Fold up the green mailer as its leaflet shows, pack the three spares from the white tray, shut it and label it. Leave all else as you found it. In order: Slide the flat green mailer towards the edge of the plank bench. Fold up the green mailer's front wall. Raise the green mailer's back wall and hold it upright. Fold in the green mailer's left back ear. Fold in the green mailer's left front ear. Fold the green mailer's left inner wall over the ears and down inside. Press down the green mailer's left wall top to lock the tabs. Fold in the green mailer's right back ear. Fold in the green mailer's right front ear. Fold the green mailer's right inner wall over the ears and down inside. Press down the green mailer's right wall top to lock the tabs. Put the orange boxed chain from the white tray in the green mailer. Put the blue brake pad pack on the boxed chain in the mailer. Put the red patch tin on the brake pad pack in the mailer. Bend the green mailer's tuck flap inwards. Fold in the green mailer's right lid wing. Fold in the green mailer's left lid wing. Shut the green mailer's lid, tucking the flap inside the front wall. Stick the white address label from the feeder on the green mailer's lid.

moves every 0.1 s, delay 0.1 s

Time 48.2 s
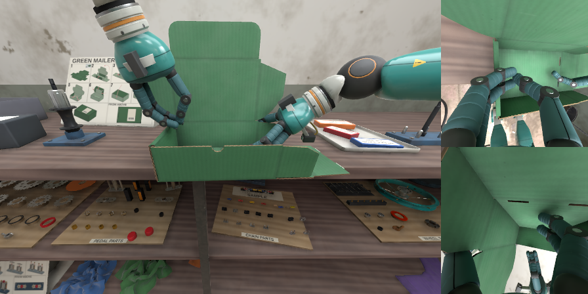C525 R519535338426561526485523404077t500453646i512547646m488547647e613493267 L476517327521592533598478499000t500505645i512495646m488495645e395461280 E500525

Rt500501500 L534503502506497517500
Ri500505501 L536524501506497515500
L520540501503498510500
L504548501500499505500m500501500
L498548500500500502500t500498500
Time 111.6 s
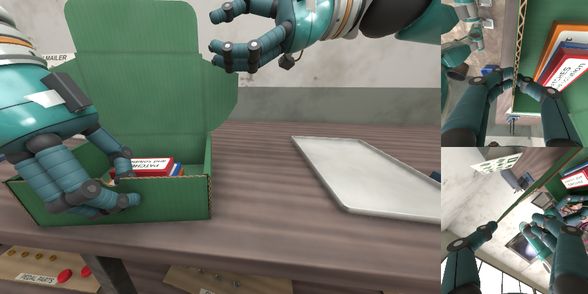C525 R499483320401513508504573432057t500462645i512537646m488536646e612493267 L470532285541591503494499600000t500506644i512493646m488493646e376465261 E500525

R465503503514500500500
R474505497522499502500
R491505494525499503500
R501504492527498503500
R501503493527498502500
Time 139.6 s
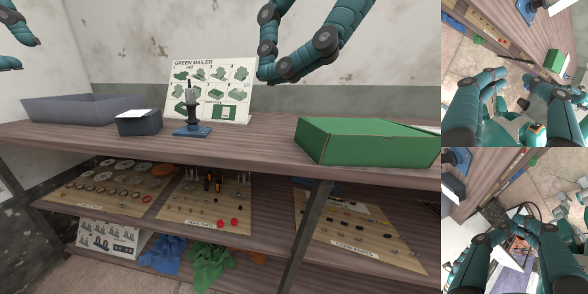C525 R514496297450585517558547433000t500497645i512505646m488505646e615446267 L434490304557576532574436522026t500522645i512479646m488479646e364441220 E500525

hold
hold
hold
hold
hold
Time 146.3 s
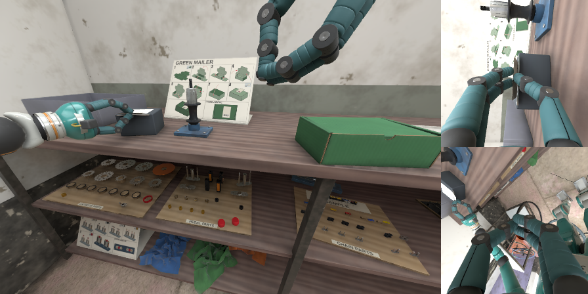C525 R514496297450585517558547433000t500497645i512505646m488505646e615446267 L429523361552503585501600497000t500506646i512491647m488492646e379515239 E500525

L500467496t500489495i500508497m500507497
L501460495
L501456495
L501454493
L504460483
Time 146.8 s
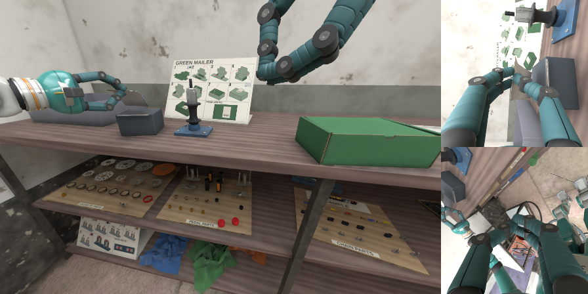C525 R514496297450585517558547433000t500497645i512505646m488505646e615446267 L429505359552503585500600497000t500505645i512492646m488492646e370499240 E500525

L511469473500501500500
L522482469500502500500
L532493471500503500500e495485495
L537501473500504500500
L539503474500504500500
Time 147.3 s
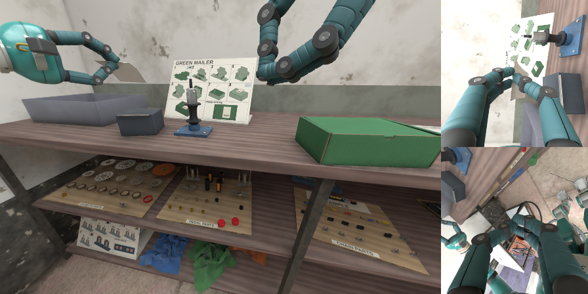C525 R514496297450585517558547433000t500497645i512505646m488505646e615446267 L438491345554503584500600496000t500505645i512492646m488492646e363484235 E500525

L540504475500504500500
L537504477500503500500
L523502485500502500500
hold
L500501500
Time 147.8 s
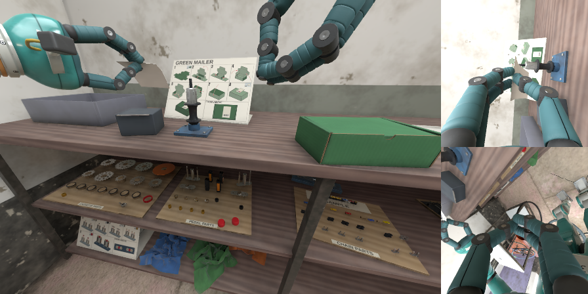C525 R514496297450585517558547433000t500497645i512505646m488505646e615446267 L457492333558503581500600497000t500505645i512492646m488492646e365484239 E500525

hold
hold
hold
B500499500
B500496499
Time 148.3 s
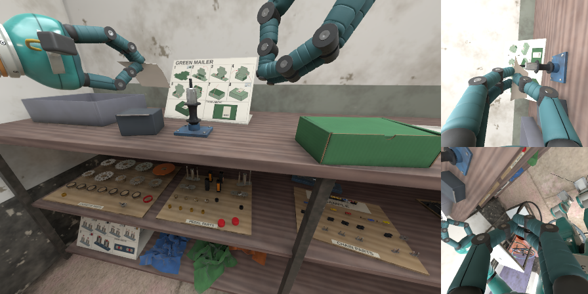C525 R514496297450585517558547433000t500497645i512505646m488505646e615446267 L457493333559503581500600496000t500505645i512492646m488492646e365484239 E500525

B500493497
B501489496
B501485495
B501481494
B501477492
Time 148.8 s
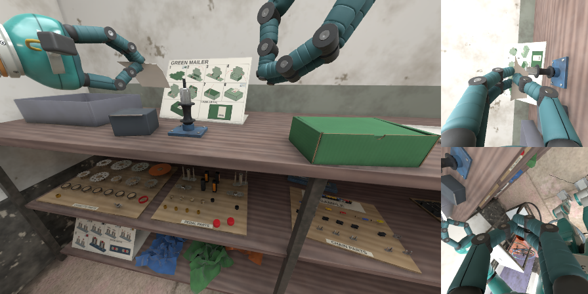C525 R514496297450585517558547433000t500497645i512505646m488505646e615446267 L457493333559503581500600496000t500505645i512492646m488492646e365484239 E500525

B501474491
B501472491
B501470490
B501468489
B501465488
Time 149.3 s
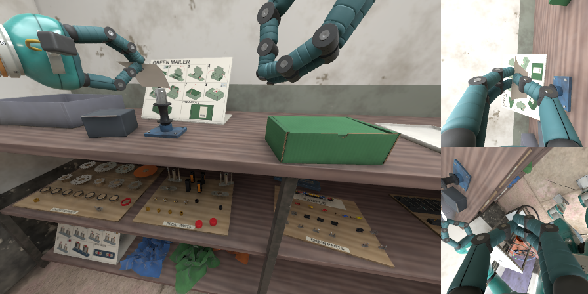C525 R514496297450585517558547433000t500497645i512505646m488505646e615446267 L457493333559503581500600496000t500505645i512492646m488492646e365484239 E500525

B502464488
Lt500491496i500508496 B502463487
L500500500 B501462487
B501462487
B501462487
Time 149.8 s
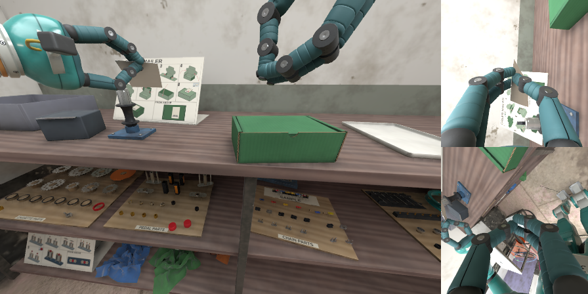C525 R514496297450585517558547433000t500497645i512505646m488505646e615446267 L457493333559503581500600496000t500504645i512494645m488493646e365484238 E500525

B502462487
B502463488
B501465488
B501467489
B501469489
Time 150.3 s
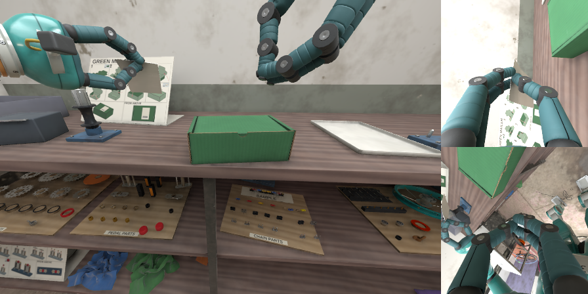C525 R514496297450585517558547433000t500497645i512505646m488505646e615446267 L457493333559503581500600496000t500504645i512494645m488493646e365484238 E500525

B501471490
B501474491
B501477492
B501480493
B501484495
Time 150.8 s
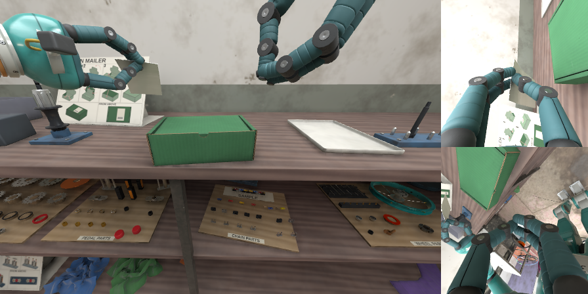C525 R514496297450585517558547433000t500497645i512505646m488505646e615446267 L457493333559503581500600496000t500504645i512494645m488493646e364484238 E500525

B501488496
B501491497
B500495498
hold
hold
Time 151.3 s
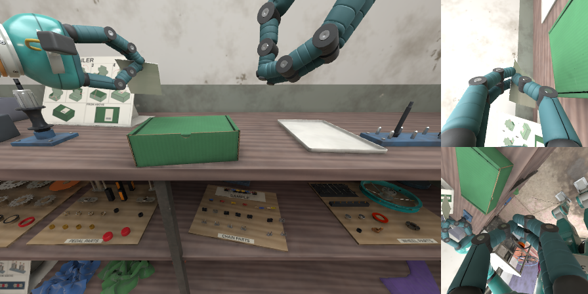C525 R514496297450585517558547433000t500497645i512505646m488505646e615446267 L457493333559503581500600496000t500504645i512494645m488493646e364484238 E500525

hold
hold
hold
hold
hold
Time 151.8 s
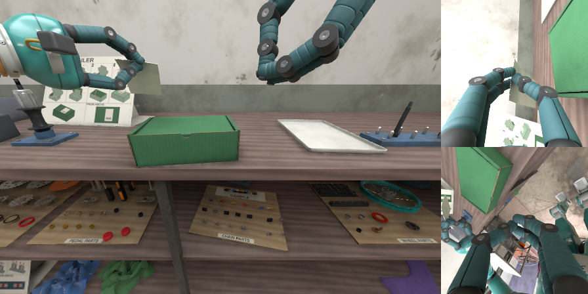C525 R514496297450585517558547433000t500497645i512505646m488505646e615446267 L457493333559503581500600496000t500504645i512494645m488493646e365484239 E500525

R495504519504493498500 L520505507499497500500
R490508537508485495500 L541511514498493500500
R489511545509483494500 L550514518498492500500
R489510545509483494500 L546513516498493500500
R488510543510483494500 L528507507498495500500e525515527
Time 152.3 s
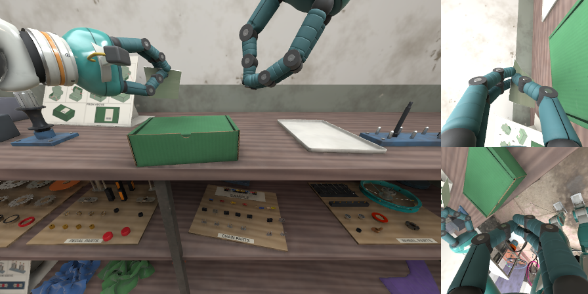C525 R511498310452586516571549449000t500497645i512505646m488505646e609449274 L471496338552504585501600495000t500504645i512494645m488493646e374492253 E500525

R488509543510483494500 L509502501
R488509543510483494500e472507518
R488510543510483495500e471506516
R488510544510483495500
R489509544511483494500
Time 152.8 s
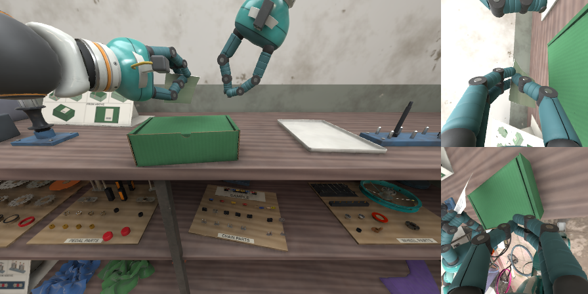C525 R504504334457589516587546483000t500497645i512505646m488505646e593455285 L478498340548506587501600493000t500504645i512494645m488493646e381496260 E500525

R489510543511483494500 L500501500
R489508540510484495500
R493505525506490497500
R498501509
Li500506498m500507497
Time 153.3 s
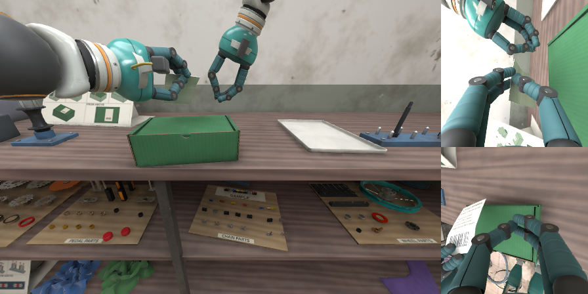C525 R499509354460590518591537516000t500497645i512505646m488505646e576460291 L478499340548506587501600493000t500504645i512494645m488493646e381496260 E500525

hold
hold
hold
R500500501
R500500502 L499501500
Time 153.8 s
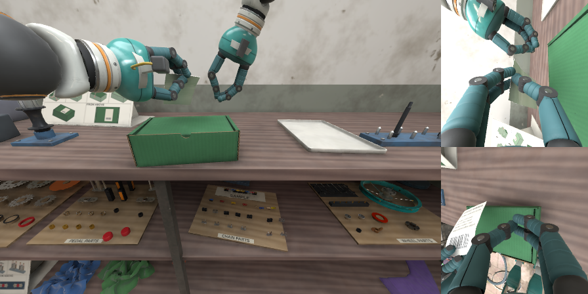C525 R499508355460590519591537516000t500497645i512505646m488505646e575460291 L478499340548506587501600493000t500504645i512494646m488493646e381496260 E500525

hold
R500500500
hold
hold
L500503497501506498500
L501507493501512497500
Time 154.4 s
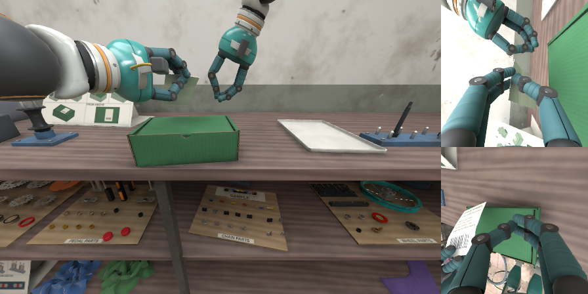C525 R499508355460590519591537516000t500497645i512505646m488505646e575460291 L478499340548506587501600493000t500504645i512494646m488493646e381496260 E500525

L501510491501515496500
L501509491502515496500
L501509491502514496500
L501508492501513496500
L500506495500508497500
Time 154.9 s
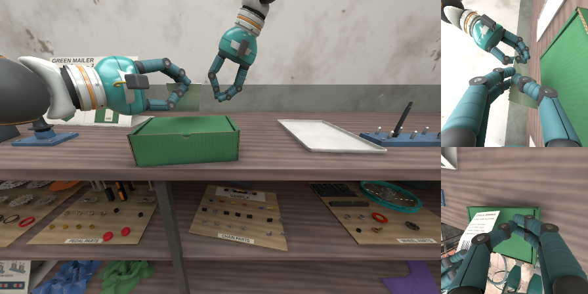C525 R499508355460590519591537516000t500497645i512505646m488505646e575460291 L479503335569500573506600494000t500504645i512494646m488493646e377501251 E500525

L500502498500503499500
hold
hold
hold
hold
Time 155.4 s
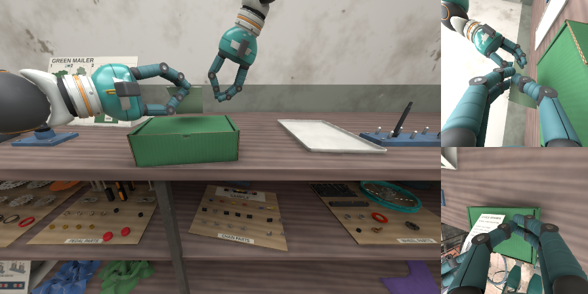C525 R499508355460590519591537516000t500497645i512505646m488505646e575460291 L479505334574498567508599494000t500504645i512494646m488493646e377504248 E500525

hold
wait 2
R496500500494499503500 L500505500498500500500
R492501499487497506500 L500511499496500499500
R491502499485496507500 L500514497491500499500
R488502498486497506500 L501514494486500498500
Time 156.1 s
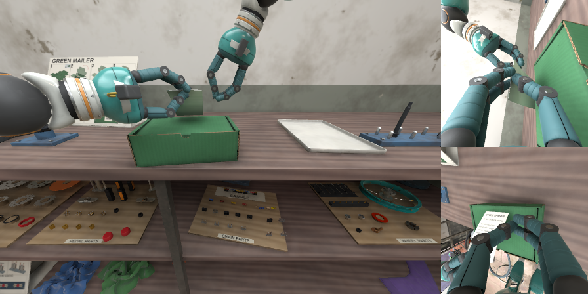C525 R497508355456589509589543514000t500497645i512505646m488505646e571462292 L479507334574500567509599491000t500504645i512494646m488493646e377505248 E500525

R474507496491498504500 L501511494483500498500
R460513493 L500511494482501498500
R459519493 L499510496481500498500
R467522494 L500508497481500498500
R481522496 L500504499488500499500
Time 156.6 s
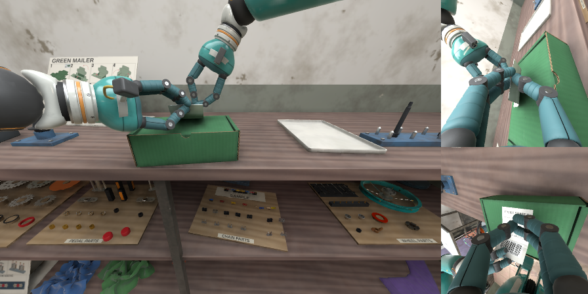C525 R482514352450587495586550511000t500497645i512505646m488505646e554466293 L479514331575517564513591461000t500504645i512494646m488493646e374492253 E500525

R492518498
R498513499
R499507500i500499500 L500500500499500500500t500494497i500505498m500505498
R499502499 L500501505495500502500t500498499i500502499m500502499
R499496498m500501501 L499500509491500503500t500501500i500499500m500499500
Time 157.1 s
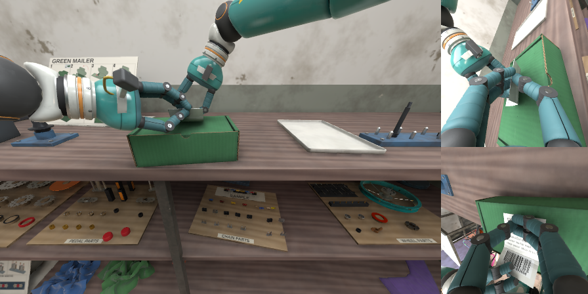C525 R476521351450587496586550511000t500496645i512503645m488503645e549470293 L479515330575524562514586451000t500504645i512494646m488493646e374487255 E500525

R500493494 L499499508493500503500t500502500i500498500m500498500
R501492490 Lt500504500i500497500m500496500
R502498488 Lt500505500i500495500m500495500
R501505489 Lt500514500i500490500m500490500
R501509493 Lt500515500i500492501m500493501
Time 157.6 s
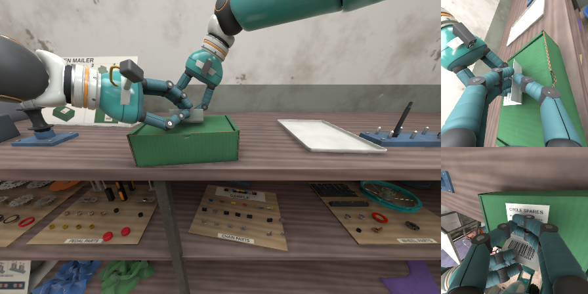C525 R476519347450587496586550511000t500496645i512505646m488505646e555469293 L479515333574532560510582444000t500508645i512490646m488490646e375477260 E500525

R501510497 Lt500514500m500495501
R501510499 Lt500509500
R500511499 Li500499500
R499511499t500503499 L500500499t500503501m500499500
L500499499t500501501
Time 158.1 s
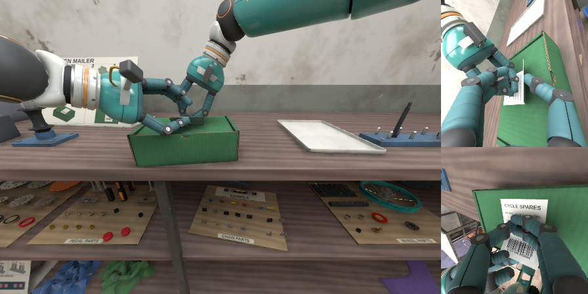C525 R477522346450586497586550511000t500495645i512501644m488502644e558471293 L479515333574532560510582444024t500524645i512483647m488483646e375477260 E500525

Rt500503499 L501498498t500499501
Ri500503502 L501498498t500497501
Ri500504502 L502497497t500496500
Rm500504502 L502496496t500495500
Rt500503499 L502496496t500495499
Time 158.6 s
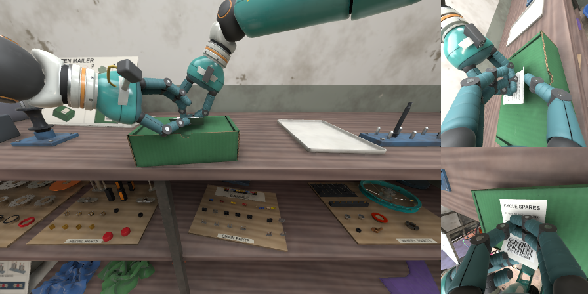C525 R477522345450586496586550511000t500494645i512501644m488501644e558471293 L479515332573532560510582444024t500524646i512482647m488482646e374477259 E500525

L502496495t500494499e499495500
L502495494
Rt500502499 L502494494t500494498
Rt500502498i500505502 L502494494t500493498
L502495493
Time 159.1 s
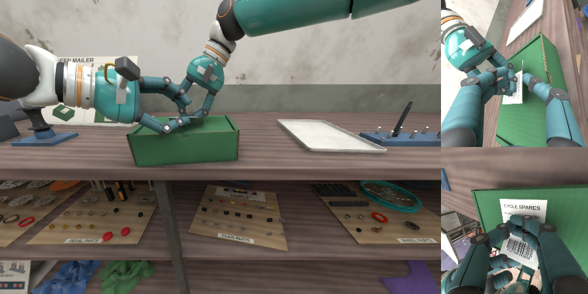C525 R477521345450586496586550511000t500494645i512501644m488501644e558470293 L479515331573532561510582444023t500522647i512482647m488482646e374476259 E500525

L500499494503500501500t500499500
Rt500502499 L501500492506500502500t500502500
Rm500505502 L502500486508501502500
L501500483509501503500t500502500
L500500489506500502500
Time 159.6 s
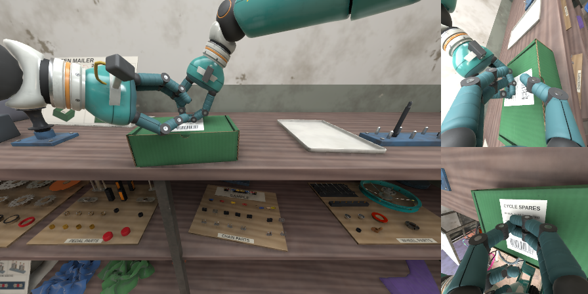C525 R477522345450586496586550511000t500493645i512500643m488501643e558471294 L480513325573529562508587451018t500518645i512482647m488482646e372479256 E500525

Ri500506503 L500499497
hold
hold
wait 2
L499501502
Rt500501500m500505503
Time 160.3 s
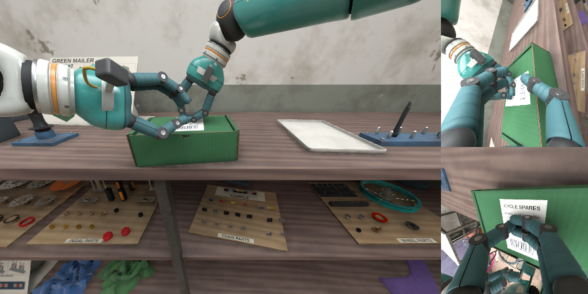C525 R477522345450586496586550511000t500494644i512501643m488501643e558471294 L480513322573526563506589455019t500519645i512482647m488482646e372481254 E500525

hold
hold
R499504498t500501499i500506503 L481498493501501500500t500509500i500491500m500491500
R499500496 L463496486502502500500t500517500i500483500m500483500
R497500490m500505502 L458494485505506501500t500524500i500476500m500476500
R495501486 L462494488509510503500t500519500i500480500m500481500
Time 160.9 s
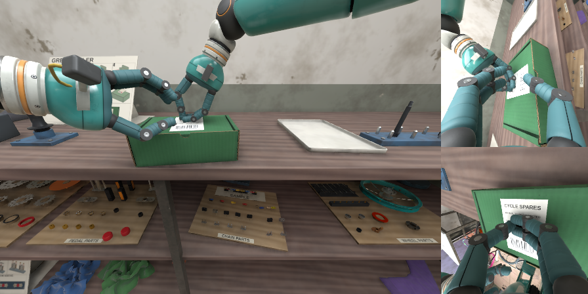C525 R477521344450587496586550511000t500494644i512502644m488502644e559470293 L472512319574526563506590456034t500527645i512475647m488475647e367478245 E500525

R495502483t500501500 L462494490511512505500t500511500i500488500m500488500
R495502480i500503501 L460493490512514505500
R496502477t500501500 L460488486510512503500
R498502476m500501501 L463483481505506501500
R504501480t500501500i500502501 L473484483502502501500
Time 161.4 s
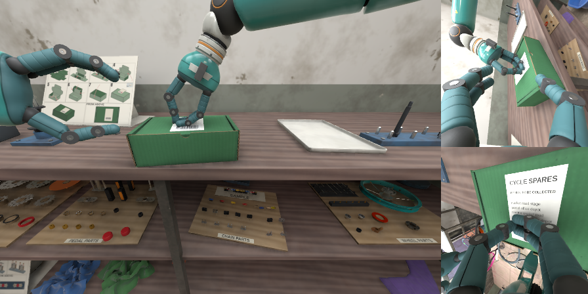C525 R474521335450587496586550511000t500494644i512504645m488505645e564469293 L451507312584521550491596474071t500545646i512456647m488456647e360478223 E500525

R513501491 L488491491501501500500
R520501501t500501500
R522501504
R517501508i500501500m500500501
R506501519m500499500
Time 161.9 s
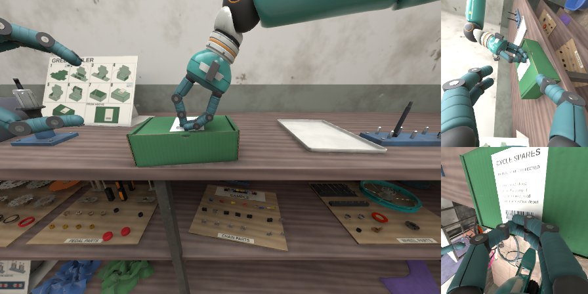C525 R480521330450587496586550511000t500495644i512505645m488505645e574469292 L444503307585521548490597476072t500545646i512456647m488456647e358474215 E500525

R498502529t500502500
R495502533i500500501
R496502534
R496502534t500502499
R493502527
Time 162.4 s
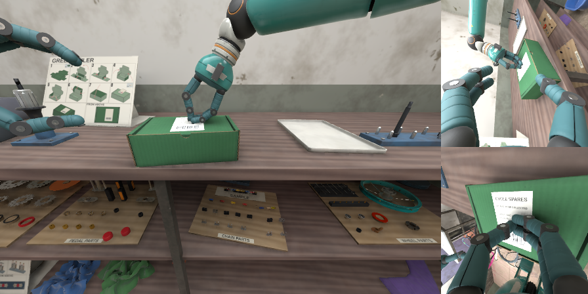C525 R482521345450586495586550511000t500495645i512503645m488504645e563470293 L444503307585521548490597476072t500545646i512456647m488456647e358474215 E500525

R485503512
R479503502
R477503498
R481503492
R490503482
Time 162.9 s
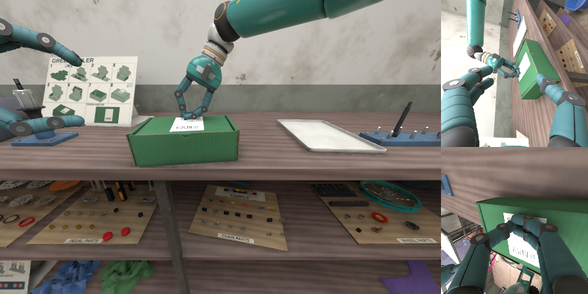C525 R475521351450587496586550511000t500495645i512503645m488503645e546470293 L444503307585521548490597476072t500545646i512456647m488456647e358474215 E500525

R500503475
R503503473
R504497477
R506487484e520488500
R511476491502501498500t500499500i500503501m500502501
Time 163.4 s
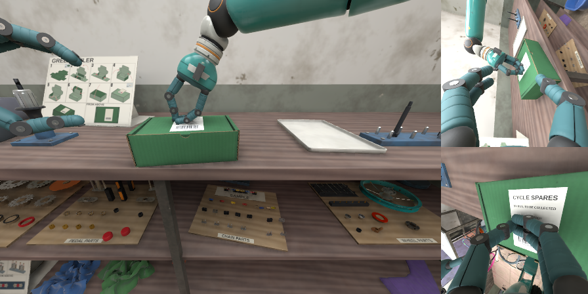C525 R473520340450587496586550511000t500495645i512504646m488504646e559470293 L444503307585521548490597476072t500545646i512456647m488456647e358474215 E500525

R517470496507502493500t500484502i500516502m500516502
R521470498511502489500t500471503i500532502m500532502
R522469499512503488500t500468501i500534500m500536500
R522470500512503488500t500474499i500526499
R522470500512503488500t500484498
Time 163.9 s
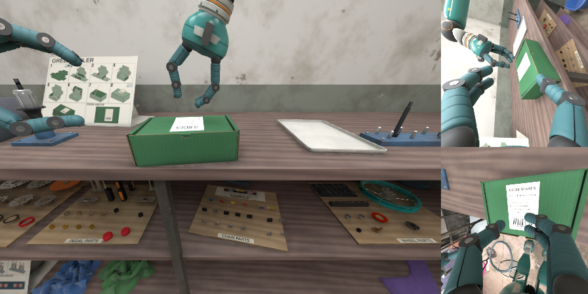C525 R483505338463592511592536513043t500470648i512530648m488530648e568454292 L444503307585521548490597476072t500545646i512456647m488456647e358474215 E500525

R518476500510502490500
R509488500
R502498500m500501500
hold
hold
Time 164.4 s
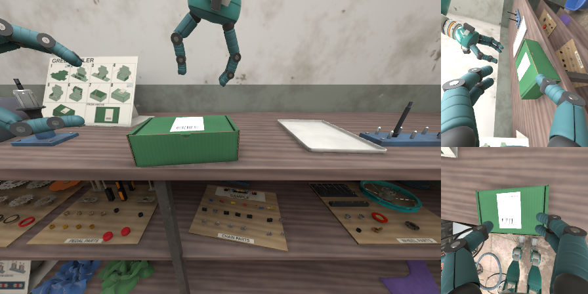C525 R491496338476594525597521514072t500455646i512544647m488544647e571444290 L444503307585521548490597476072t500545646i512456647m488456647e358474215 E500525

R500500500500500499500
hold
L500501499
hold
L500500499
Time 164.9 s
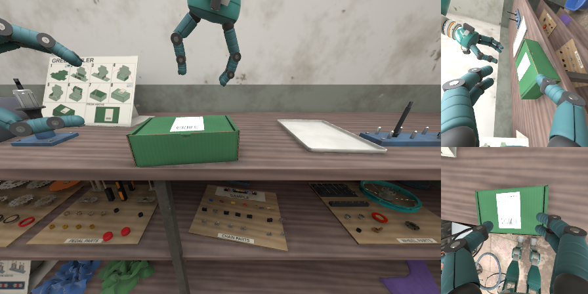C525 R491495338477594525597520514072t500454646i512544647m488544647e571444290 L444503307585521548490597476072t500545646i512456647m488456647e358474215 E500525

hold
hold
hold
hold
hold
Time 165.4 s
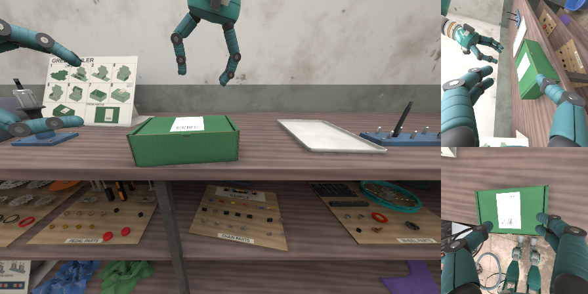C525 R491496338477594525597520514072t500454646i512544647m488544647e571444290 L444503307585521548490597476072t500545646i512456647m488456647e358474215 E500525

hold
hold
hold
hold
hold
